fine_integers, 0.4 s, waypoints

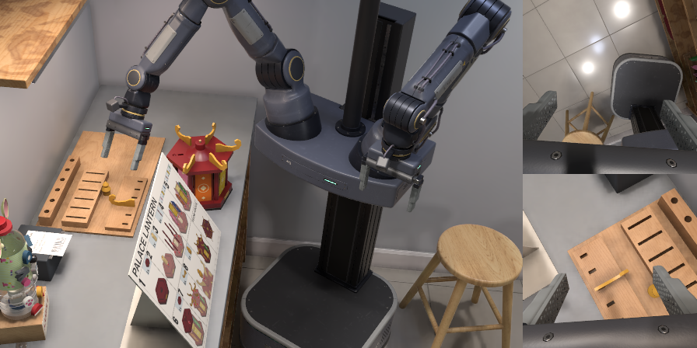R 503 -410 174, 53 5 -85, 9 -100 -1, 89. L 344 284 310, 0 0 -100, 0 -100 0, 110. Base. Camera 1508 696 1292, -66 -43 -62, -58 82 5
50266,-41012,17408,-29912,-1258,-8531,8925,34361,28403,30978,-31413,0,32,11000,0,0,0

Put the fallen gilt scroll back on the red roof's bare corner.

50258,-40430,16317,-31084,5195,-5497,8925,34370,28413,30972,-31414,0,33,11000,-2,-3,0
